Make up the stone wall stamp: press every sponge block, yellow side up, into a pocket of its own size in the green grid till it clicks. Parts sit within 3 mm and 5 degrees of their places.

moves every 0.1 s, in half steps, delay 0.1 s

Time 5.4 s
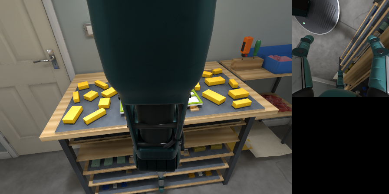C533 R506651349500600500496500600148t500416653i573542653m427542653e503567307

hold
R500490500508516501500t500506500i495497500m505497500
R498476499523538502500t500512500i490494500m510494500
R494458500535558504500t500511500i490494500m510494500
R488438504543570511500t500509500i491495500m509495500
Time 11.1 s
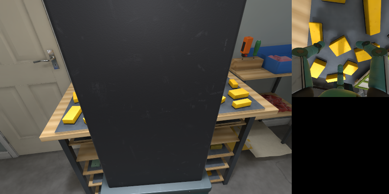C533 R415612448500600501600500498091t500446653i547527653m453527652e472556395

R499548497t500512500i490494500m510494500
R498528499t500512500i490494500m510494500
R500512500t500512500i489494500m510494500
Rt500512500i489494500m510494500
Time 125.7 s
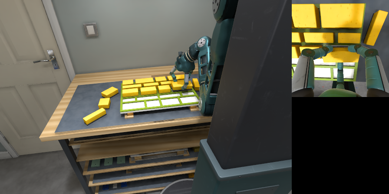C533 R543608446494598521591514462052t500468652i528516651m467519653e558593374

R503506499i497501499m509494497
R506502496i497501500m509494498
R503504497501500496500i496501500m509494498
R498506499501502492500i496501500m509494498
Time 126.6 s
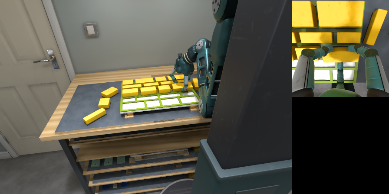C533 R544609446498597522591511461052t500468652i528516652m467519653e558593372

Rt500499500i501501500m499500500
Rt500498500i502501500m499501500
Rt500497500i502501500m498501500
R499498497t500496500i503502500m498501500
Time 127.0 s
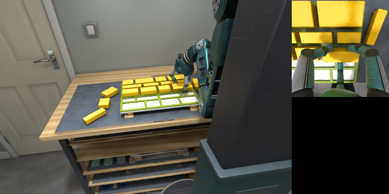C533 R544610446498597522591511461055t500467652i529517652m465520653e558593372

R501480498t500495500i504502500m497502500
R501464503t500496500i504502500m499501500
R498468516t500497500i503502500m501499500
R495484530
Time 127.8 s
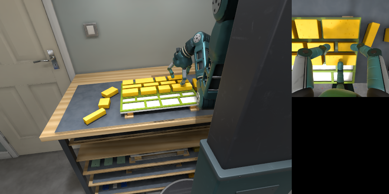C533 R542605455498598522592511461063t500461652i534520652m464521653e558592384

R501514498
hold
R501508503m499501501
hold
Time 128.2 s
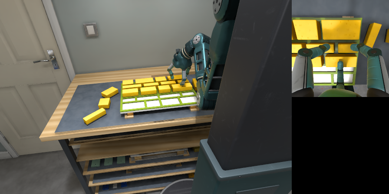C533 R542606455498598522591511461062t500460653i534520652m467519652e558592383

R504504506t500504499i498499500m501499501
R522490516500508500500t500506500i494496501m503498501
R545476533497518501500i492495501
R573478550496528501500t500505500i496498500m504498500
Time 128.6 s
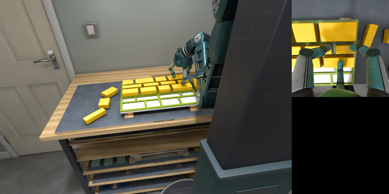C533 R547604458499598520589510455054t500465653i530517653m469518652e560591388

R594490564494536500500t500505500i497498500m504498500
R604498570490538498500m504498500
R604498570489538496500t500503499i494497499m504498499
R606498570489538494500t500501500i499499500m501499500
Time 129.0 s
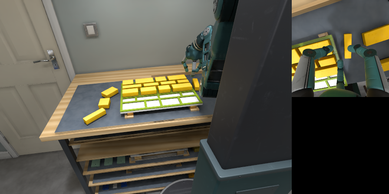C533 R568602473504599513573506432044t500470652i526515653m473516652e566586402

R604500572490536492500m501500500
R604500572490534492500
R604502572493530491500
R604504572493528489500
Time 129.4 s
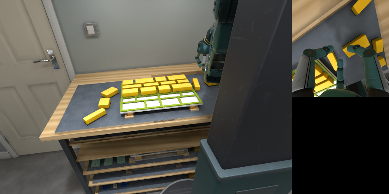C533 R591603488511599503554496416043t500470653i526515653m474515652e575576417

R603508569493526489500
R598514565495524490500
R587520559496520492500
R563522544500512494500
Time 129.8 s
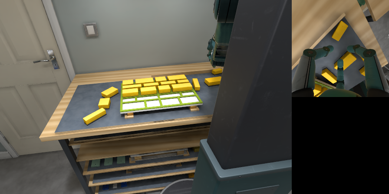C533 R612606501516598494538488408043t500470653i526515653m474515652e584562429

R539522527501506496500
R517516512
hold
hold
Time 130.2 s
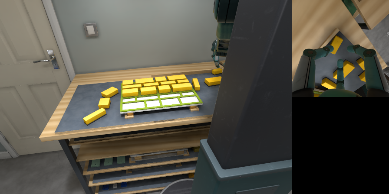C533 R617609505517598494535488407043t500470653i526515653m474515652e587557432

R498500499501500498500
hold
hold
R499514502
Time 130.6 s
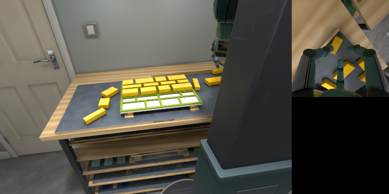C533 R617609505518598494535488407043t500470653i526515653m474515652e586557432

R499526502
R499532502
R500530500
R500520500
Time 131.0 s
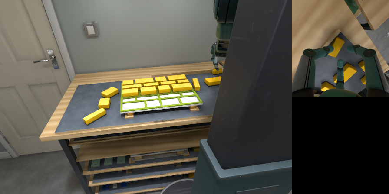C533 R617615505518598494535488407043t500470653i526515653m474515652e586557432

R501510498
R501504496
R503502491t500499500
R505502487
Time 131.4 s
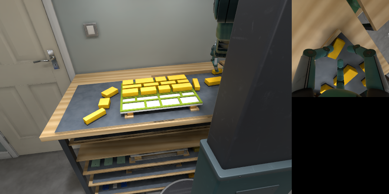C533 R618616505518598495535488407043t500470653i526515653m474515652e586558431

R505502485
R506502483
R505500485
R503500491
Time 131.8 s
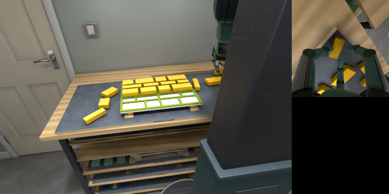C533 R619616501518598495535488407044t500470652i526515653m474515652e586561428

hold
hold
R502478501503500510500t500497500i503502500m497501500
R503460499506500519500t500493500i506504500m494503500
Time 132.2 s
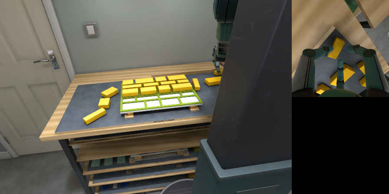C533 R619615501516599495535490407045t500469653i526515653m473515652e587561428

R506466500508502524500
R504486499508502524500t500497500
R502498501505500517500
hold
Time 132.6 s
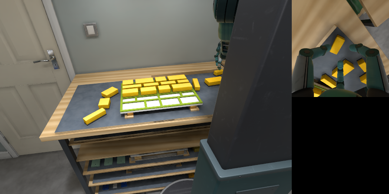C533 R619610501500600500536500407057t500463653i532518653m468518652e592559427

hold
R500498500
hold
hold
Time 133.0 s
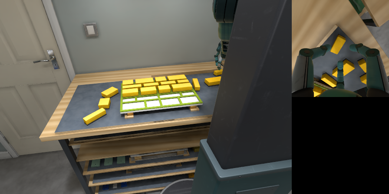C533 R619610501500600500536500407057t500463653i532518653m468518652e593558428

hold
hold
R498516499500496500500
R498532499500492500500
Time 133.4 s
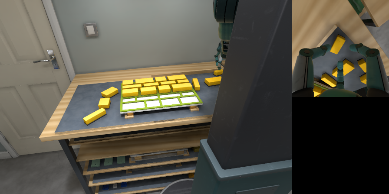C533 R619611501500600500537500407057t500463653i532518653m468518652e593558428

R500538500
R502532501
R500524500
R500516500
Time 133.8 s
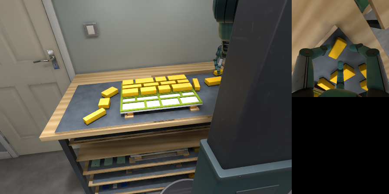C533 R619618501500600500539500408057t500463653i532518653m468518652e593558428

hold
hold
hold
Rt500506500i495497500m504498500
Rt500511500i490494500m509495500
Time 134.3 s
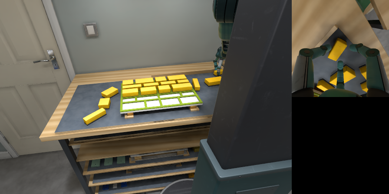C533 R619619501500600500539500408055t500465653i531518653m469518652e593558428

Rt500512500i489494500m510494500
Rt500512500i489494500m510494500
Rt500500499i500500499m511494500
Rt500505498i496497498m503498499
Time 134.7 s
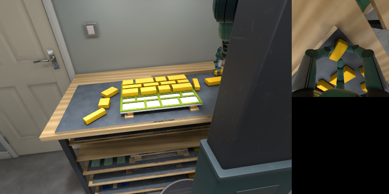C533 R619619501500600500539500408040t500471654i524514654m476514654e593558428

Rt500509496i491495496m506497496
Rm506497496
R500484494500502500500
R501452479501504498500
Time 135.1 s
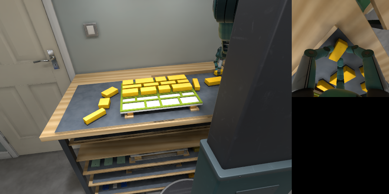C533 R619618501500600500538500408037t500471653i522513653m477513652e593559427

R500434458503510499500
R501436432503516499500
R502444413503522499500
R503454397504528499500
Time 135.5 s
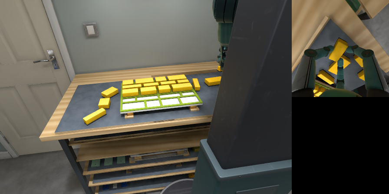C533 R620605488501600503528502404037t500471653i522513653m477513652e590570417

R504466384507534498500
R503478375507540498500
R503488374506544500500
R503496374508546501500
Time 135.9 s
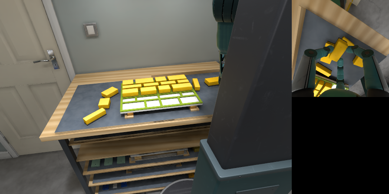C533 R621599462504600509500509400037t500471653i522513653m477513652e584583399

R503500374510548502500
R503502374509550503500
R504502376508550503500
R504502382508546503500m505497498
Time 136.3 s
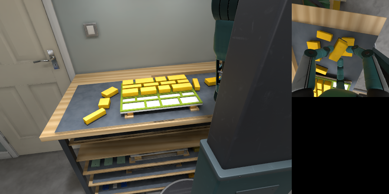C533 R622599436507599515466516408037t500471653i522513653m477513652e574591381

R502502394507542505500
R501502420505532504500
R502502448501522503500
R503502475499512502500
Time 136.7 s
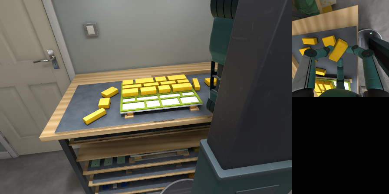C533 R622599418508598518444520419037t500471653i522513653m477513652e566593372

hold
R500500500
hold
R500498500
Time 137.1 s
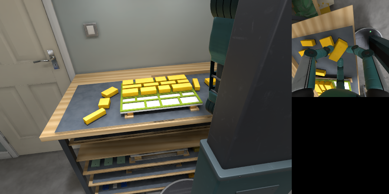C533 R622599417508598517442519420037t500471653i522513653m477513652e566593372

R500488500e500488500
R500472500e498472499
R500462500e498462499
R500468500e498466499
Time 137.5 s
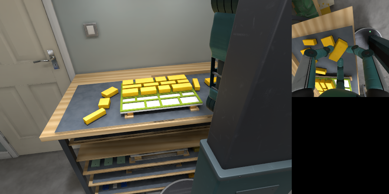C533 R622594417508598517443519420037t500471653i522513653m477513652e566588372

R500480500t500510497i492495497m504497499e498480499
R500494500
hold
Rm504496498
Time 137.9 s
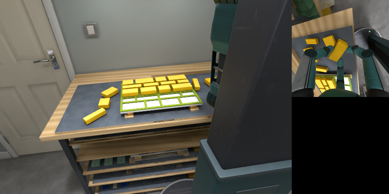C533 R622592417508598517443519420037t500471653i522513653m477513653e566585372

hold
hold
B500500503
B500500510
B500500521
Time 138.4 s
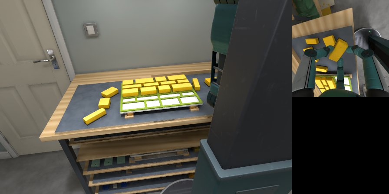C533 R622592417508598517443519420037t500471653i522513653m477513652e566585372

B500500532
B500500541
B500500550
R497500501 B500500559
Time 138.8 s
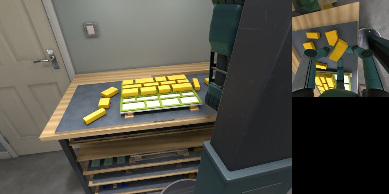C533 R615592423506598518451519415037t500471653i522513653m477513652e563585372

Rm504496498 B500500566
Rm504496498 B500500571
Rm504496498 B500500575
Rm504496499 B500500579
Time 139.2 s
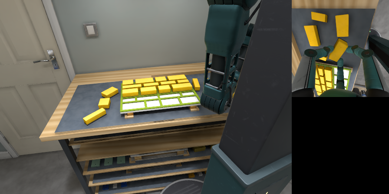C533 R598592433503598519469519407037t500471653i522513653m477513652e558585372

R500498500500498500500m504496499 B500500581
Rm504496498 B500500581
R500500500m504496498 B500500580
Rm504496498 B500500578
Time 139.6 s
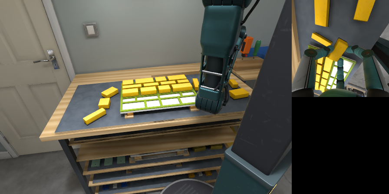C533 R577592439498598519493519402037t500471653i522513653m477513652e552585371

B500500574
B500500570
B500500562
B500500555
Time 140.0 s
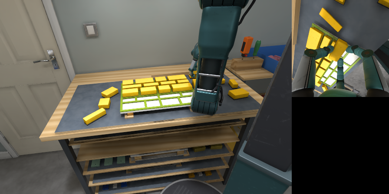C533 R557592441494598518515519403037t500471653i522513653m477513652e547585369

B500500547
B500500538
R502500501 B500500527
B500500517
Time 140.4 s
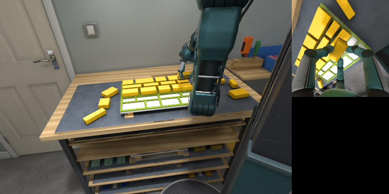C533 R545592439492598517527519406037t500471653i522513653m477513652e545585367

R502500501500502500500 B500500507
hold
hold
R510484531499504502500 B500500500
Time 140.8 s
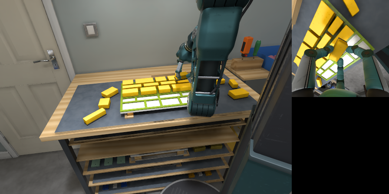C533 R543592439491598517528519406037t500471653i522513653m477513652e545585367

R520470563501510503500
R528474570501514503500
R530490547501514503500
R523510477501514503500
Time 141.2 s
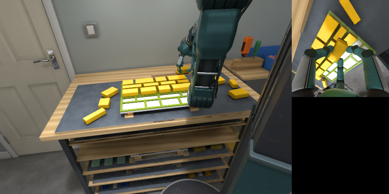C533 R547587451491598518521519404037t500471653i522513653m477513652e548583380

R513532407501512503500
R506560389502508501500
R504578412502506501500
R505576451501506503500
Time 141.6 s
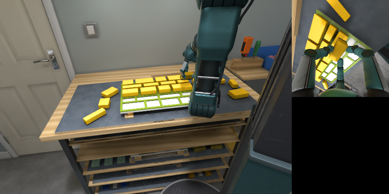C533 R550597435491598520513521403037t500471653i522513653m477513652e542586354

R504560482
R503534499498502499500
R502512501
hold
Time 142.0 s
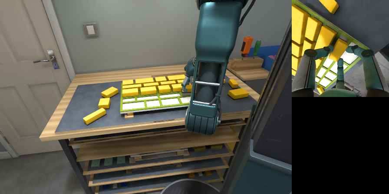C533 R551607431491598520511520403037t500471653i522513653m477513652e539585346

hold
hold
hold
hold
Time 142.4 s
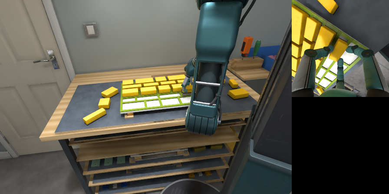C533 R551607430491598520511521403037t500471653i522513653m477513652e539585346

hold
R501506503502500501500
R501514503503500499500
R502514501
